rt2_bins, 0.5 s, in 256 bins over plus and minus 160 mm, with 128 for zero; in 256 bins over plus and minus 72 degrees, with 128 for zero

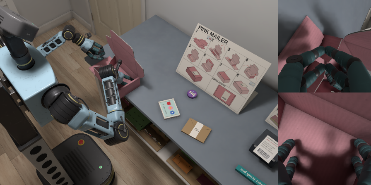R 456 -27 825, 47 23 -85, 44 -90 0, 104, tips 19 -60 131, 19 60 131, -19 60 131, -19 -61 131. L 457 152 883, 46 -54 -71, 46 -54 71, 0, tips 19 7 131, 19 -6 132, -19 -5 131, -19 8 131. Base. Camera -56 -857 1981, 36 48 -80, 76 -65 -4

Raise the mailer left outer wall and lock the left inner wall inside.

0 128 128 128 128 128 128 17 128 128 128 128 128 128 128 128 128 128 129 127 128 84 110 128 128 132 255 128 128 128 128 128 128 128 128 128 128 128 128 128 128 128
